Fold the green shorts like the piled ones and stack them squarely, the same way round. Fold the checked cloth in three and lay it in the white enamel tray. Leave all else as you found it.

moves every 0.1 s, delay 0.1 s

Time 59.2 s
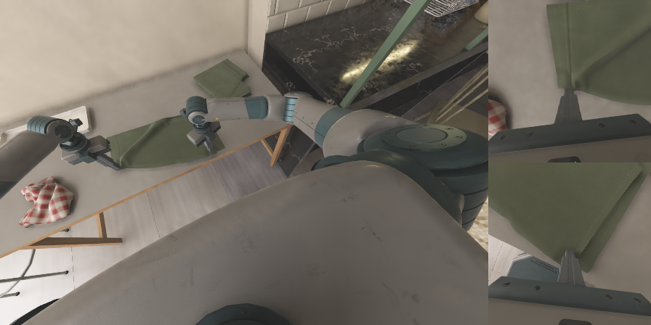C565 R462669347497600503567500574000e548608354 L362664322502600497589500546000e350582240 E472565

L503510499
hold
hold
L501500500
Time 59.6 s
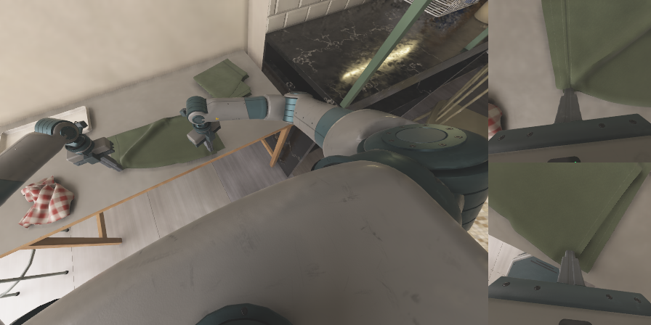C565 R462669347497600503567500574000e548608354 L363668321503600496589500546000e351584241 E472565

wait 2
L501500500
L501502500
L501503499
L501503499
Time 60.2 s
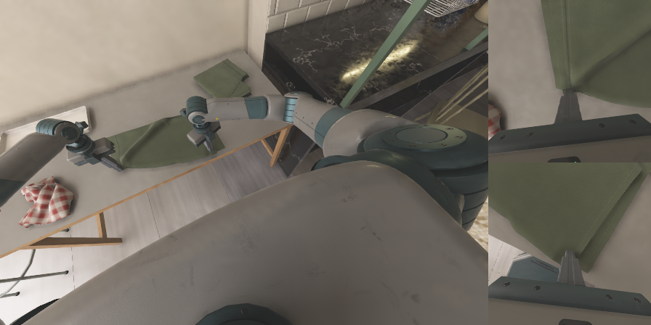C565 R462669347497600503567500574000e548608354 L363669322503600496589500546000e351584241 E472565

L501503499
hold
hold
hold
L502503499
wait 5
R503501501
R506501502
R508501504
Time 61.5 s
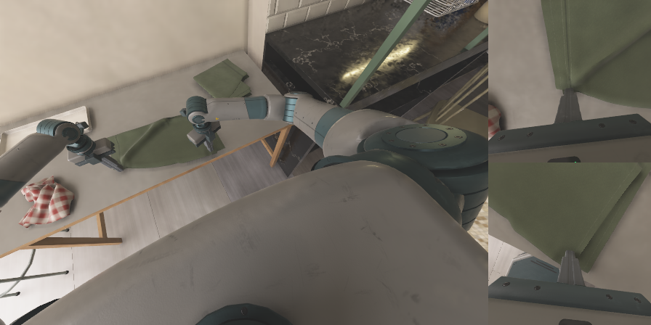C565 R462669348497600503567500574000e548608354 L363669322502600496589500546000e351584242 E472565

R509501505
R510501506
R510501506 L501504499
R510501506
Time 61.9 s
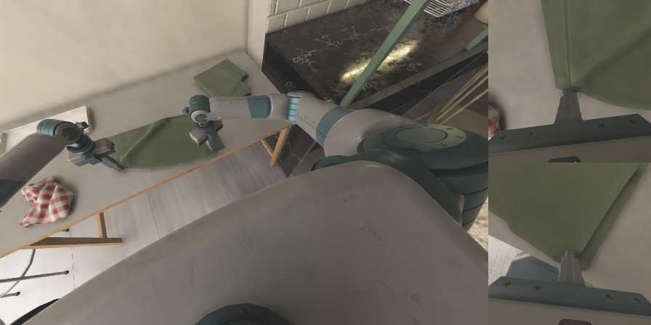C565 R464669349497600503568500574000e550607355 L363669322502600496589500546000e351584242 E472565

R510501506 L501503499
R510501506
R510501506
R510501506
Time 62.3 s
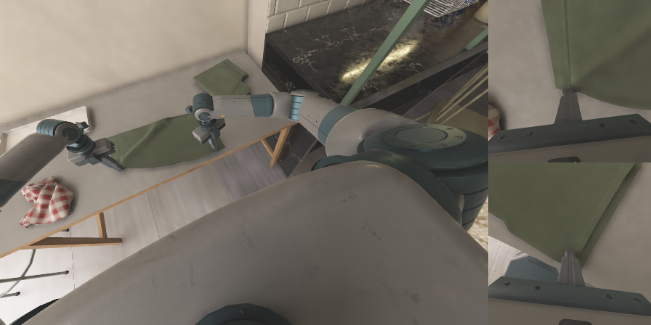C565 R467669351497600503568500574000e553606355 L363669322502600496589500546000e351584242 E472565

R510501506
R510501506
R510501506
R508501505
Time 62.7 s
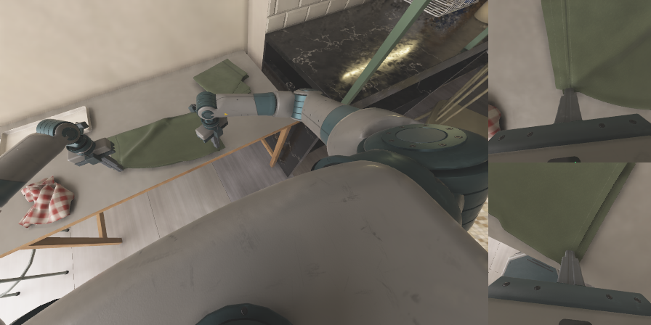C565 R469669353497600503568500574000e555606356 L362669322502600496589500546000e351584242 E472565

hold
hold
hold
R501492500500502499510 L500494497501500501510
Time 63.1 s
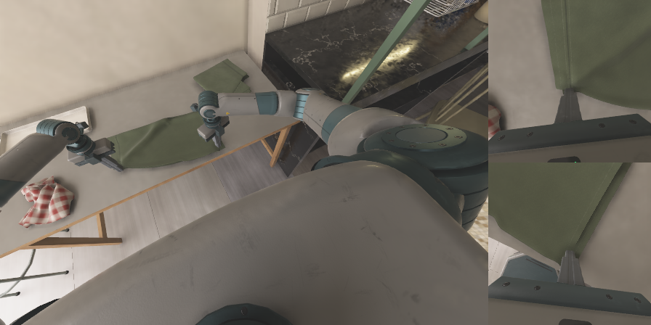C565 R470669354497600503568500574000e557605356 L362669322502600496589500546000e351584242 E472565

R500482499500503499518 L499483495502500502518
R496469497500504500500 L496469491504500502500
R493461493500504500513 L493457486505500503512
R487459487500504500500 L489455478505500503500
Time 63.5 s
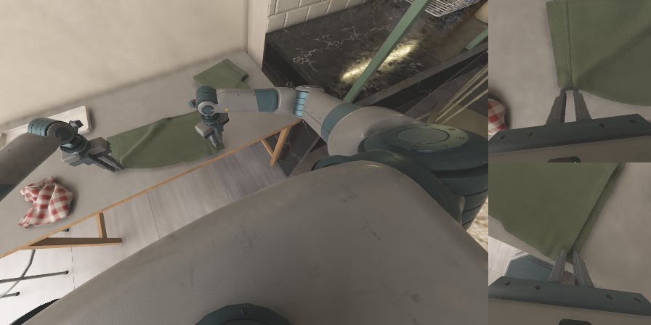C565 R470663353498600503570500571030e556604357 L362663319500600499589500546029e350582238 E472565

R482462480500503500509e474478512 L484458471505500503508
R478466474500503500500e469469516 L480464465504500502500
R477468471500502500507e466468515 L479467463504500502507
R476470469500502500500e464467513 L478468462504500502500
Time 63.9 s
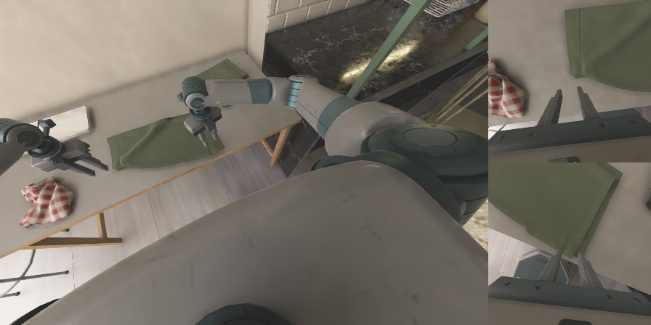C565 R463651347497600503573500569047e549597361 L356650310497600505589501546045e345575225 E472565

R476470468500502500507e462471509 L478468461503500502507
R475471468e460467508 L478469460503500501500
R475472468500502501504e460469505 L478470461503500501504
R478475471e464468504 L480473465
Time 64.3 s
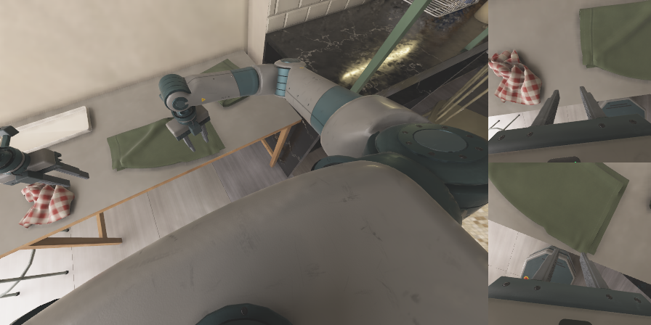C565 R455641336498600504574499567058e537587365 L349640298495599509589500546056e342567209 E472565

R481478475e469470503 L483477470502500501500
R487483481500501500500e475477501 L488482477
R491488486 L491486483501500501500
R495493491 L496491490
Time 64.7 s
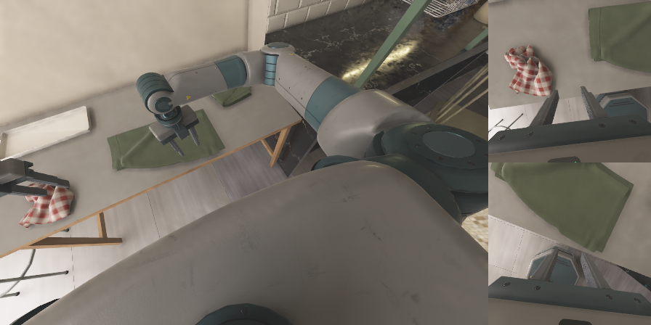C565 R449634329497600504575499566058e526577366 L343633288494599512589500546056e342561197 E472565

R498496496500500500503
hold
hold
hold
hold
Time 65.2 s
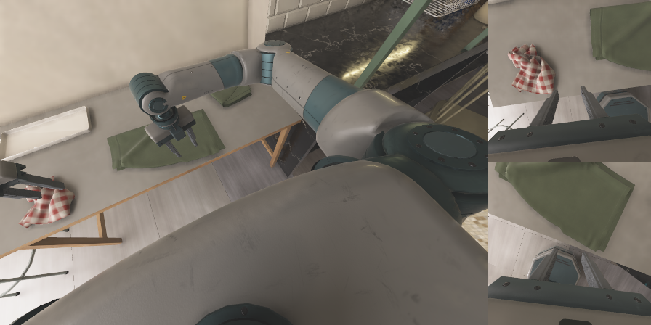C565 R448633327497600504575499566061e523575366 L342631286494599512589500546056e342559194 E472565

hold
B502502498
B507509494
B514519487
B521529480
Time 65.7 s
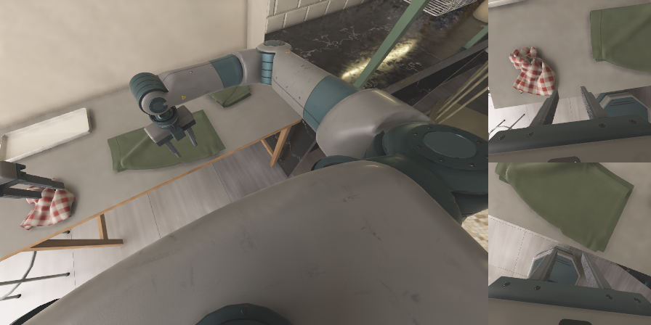C565 R447633327497600504575499566061e522575366 L341631287493599512589501546056e342559193 E472565

B528537474
B533543470
B537547467
B539549465
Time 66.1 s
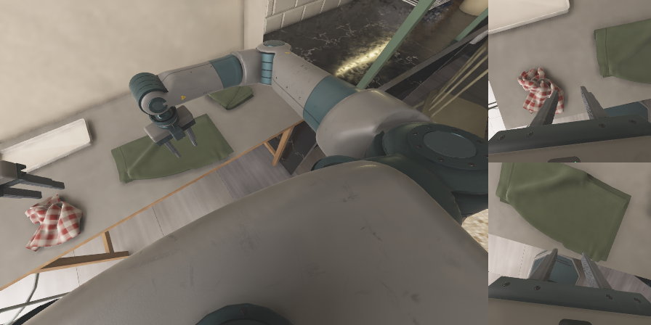C565 R447633327497600504575499566061e524575365 L342631287494599512589500546056e345559192 E472565

B539550464
B538549466
B535545468
B531539472
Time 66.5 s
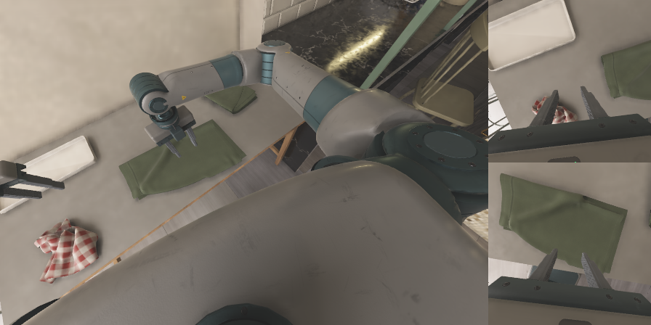C565 R448633327498600504575499566061e525575365 L342631287494599512589500546056e346559191 E472565

B525532477
B518524483
B510515490
hold
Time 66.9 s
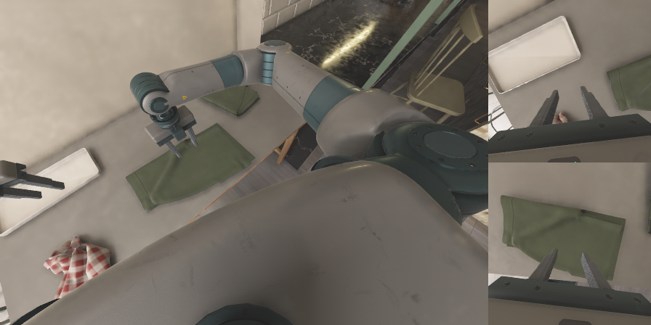C565 R449633327498600504575499566061e525575365 L343631286494599512589500546056e343559193 E472565

hold
hold
hold
hold
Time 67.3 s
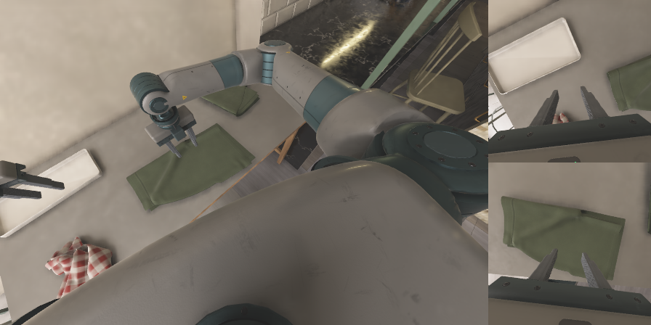C565 R448633327497600504575499566061e523575366 L342631286493599512589500546056e341559194 E472565

hold
hold
hold
hold
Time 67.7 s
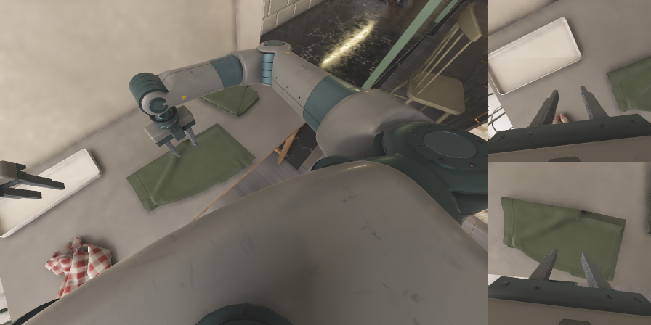C565 R448633327498600504575499566061e523575366 L342631286494599512589500546056e342559194 E472565

R501499500
hold
hold
hold
R493501495
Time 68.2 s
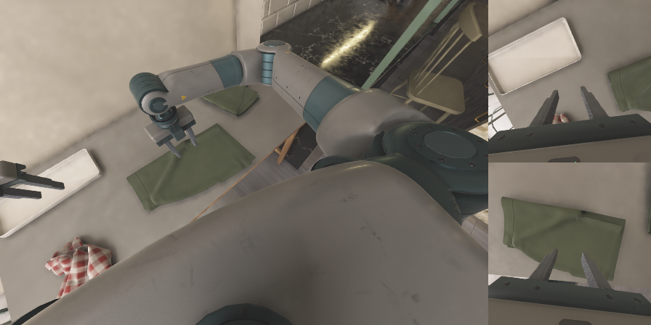C565 R448633327497600504575499566061e523575366 L342631286494599512589500546056e342559194 E472565

R484503489
R471507481499500500500
R462509476
R457511473499499499500
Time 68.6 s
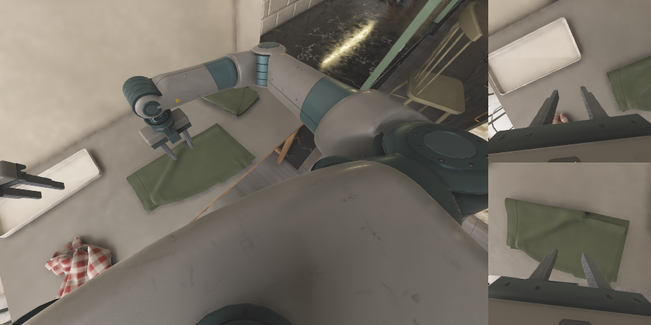C565 R443634324498600504575499566061e518576364 L342631286494599512589500546056e342559194 E472565

R456512472499499499500
R456514472
R456515472499499500500
R456517473499499500500
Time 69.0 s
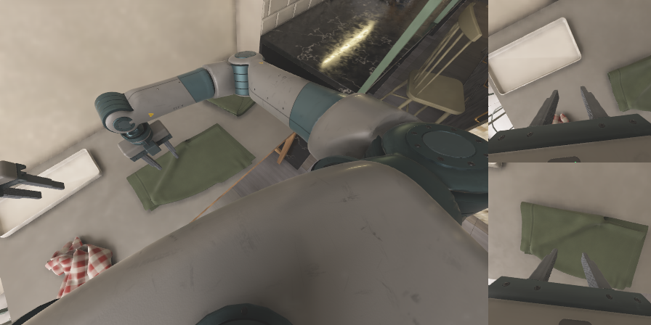C565 R428639316499600503575499566061e502578356 L342631286494599512589500546056e342559194 E472565

R457520474498499500500e461512467
R459525476e465515466
R462530479
R466536482
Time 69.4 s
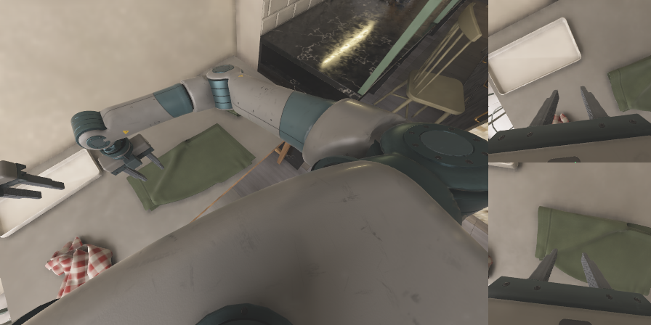C565 R412647306501600500574499567061e486582343 L342631287494599512589500546056e342559194 E472565

R470540485500500501500
R477540489
R485536493
R492529496
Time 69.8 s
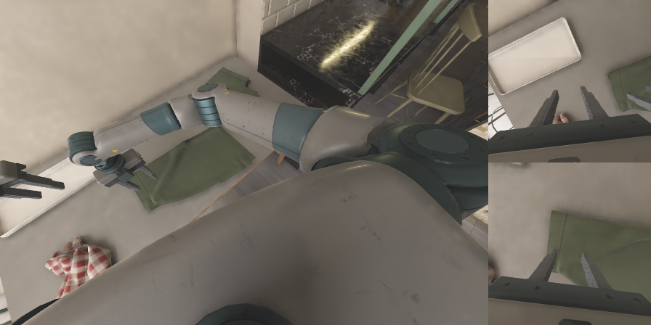C565 R403658302501600500574499567061e481586335 L342631287494599512589500546056e342559194 E472565

R496522498
R499513499
hold
hold
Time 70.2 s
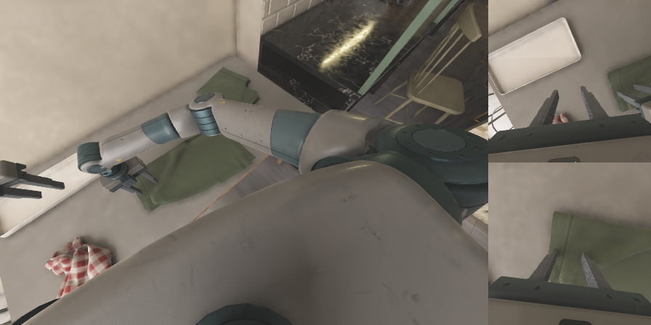C565 R400667301500600500574500567061e479590331 L342631287494599512589500546056e342559194 E472565

hold
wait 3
R502498500
hold
hold
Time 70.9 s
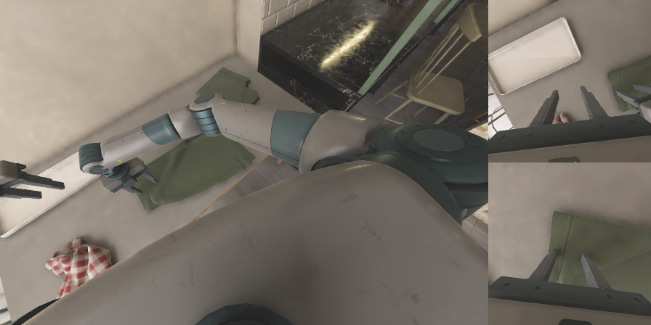C565 R400667301500600500574500567061e479590331 L342631287494599512589500546056e342559194 E472565

hold
R501499500
R501500500
R501502500
R501503499
R501503499
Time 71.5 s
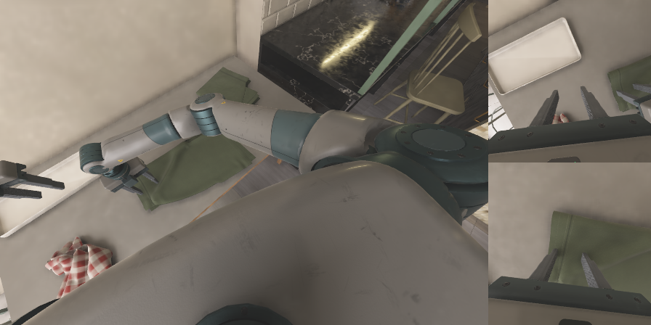C565 R400668301500600500574500567061e480590331 L342631287494599512589500546056e342559194 E472565

R501503500
R501503500
R501504500
hold
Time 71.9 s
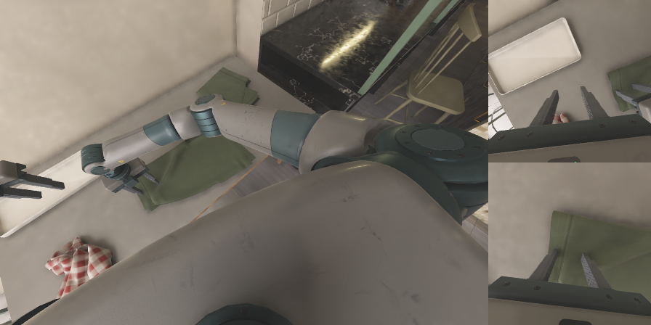C565 R400669301500600500574500567061e479590331 L342631287494599512589500546056e342559194 E472565

hold
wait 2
R502502500500500500495
R502502501
R503502502500500500492
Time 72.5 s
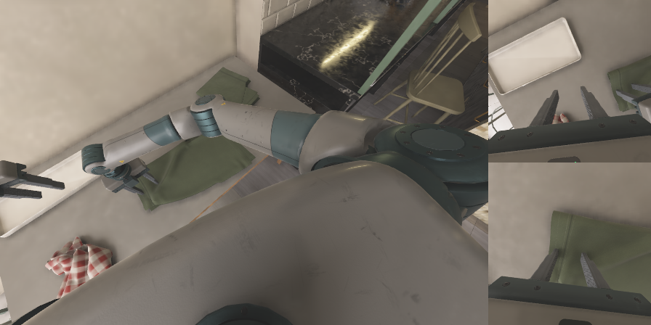C565 R400669301500600500574501567056e479591331 L342631287494599512589500546056e342559194 E472565

R504502502
R505502503501500499494
R505502503
R505502503501500499494
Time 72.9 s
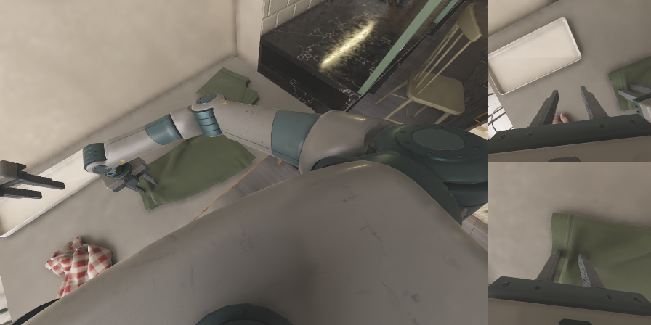C565 R400669301499600500574501567045e480591331 L342631287494599512589500546056e342559194 E472565

R505503503
R505502503500500500493
R506502503
R506503503500500500494
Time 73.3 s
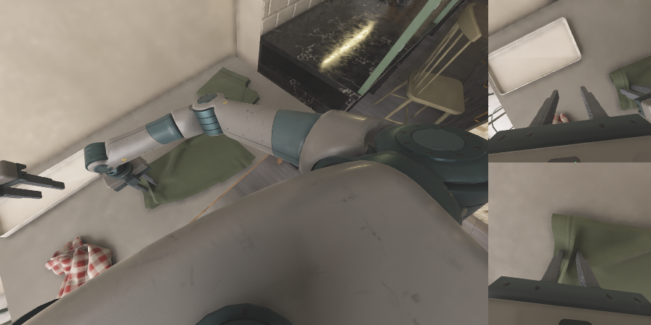C565 R401669302499600500574501567033e481591332 L342631287494599512589500546056e342559194 E472565

R505503503
R505502504501500499493
R506502504
R506503504501500499494
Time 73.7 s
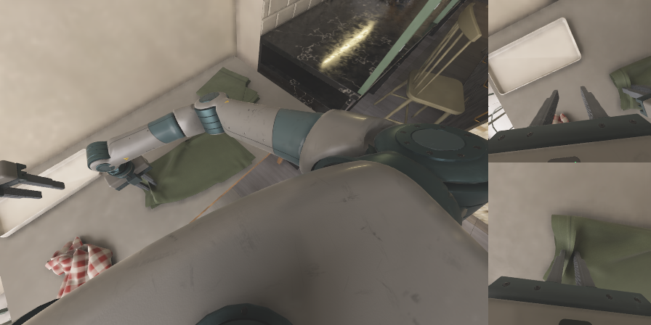C565 R402669303499600499574501567022e482591333 L342631287494599512589500546056e342559194 E472565

R506503504
R505503503500500499493
R505502503
R505502503501500499496
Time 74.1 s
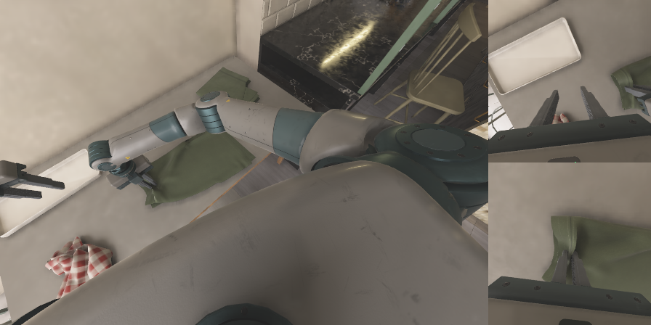C565 R403669304499600499574501568011e482591334 L342631287494599512589500546056e342559194 E472565

R506503504
hold
R505502504
R505502503
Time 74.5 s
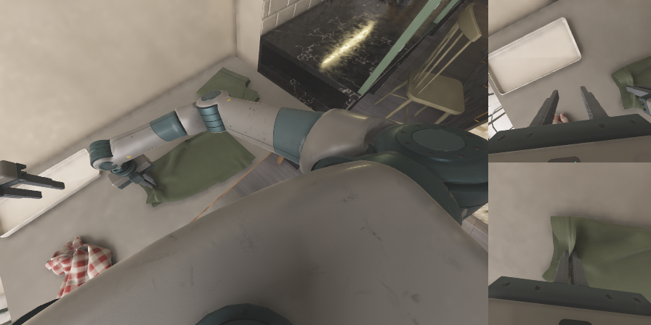C565 R404669304500600500574500568006e483591335 L342631287494599512589500546056e342559194 E472565

R505503503
hold
hold
hold
R503502501
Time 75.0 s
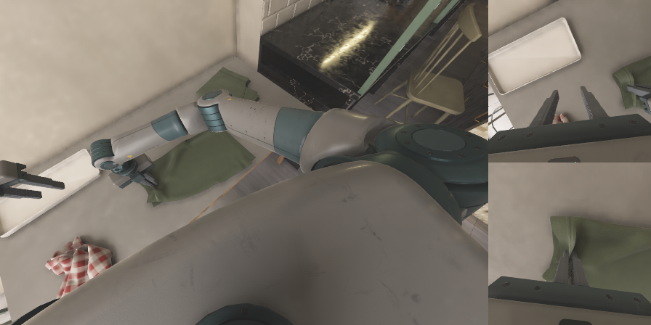C565 R404669305500600500574500568006e484591335 L342631287494599512589500546056e342559194 E472565

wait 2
R503495502500500500500
R505491503
R508483506500501499500
R510477507
R512473509
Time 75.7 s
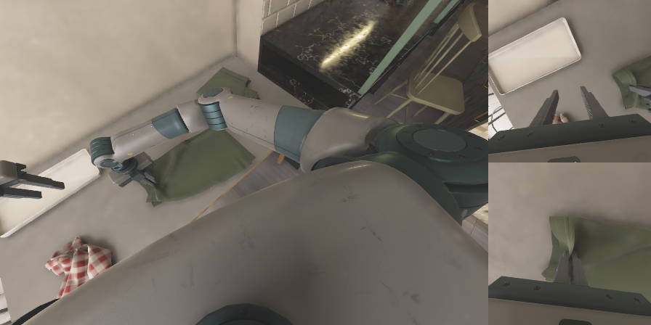C565 R406667306500600500574500567006e485589337 L342631287494599512589500546056e342559194 E472565

R513472510
R515473512
R516474513
R515477512
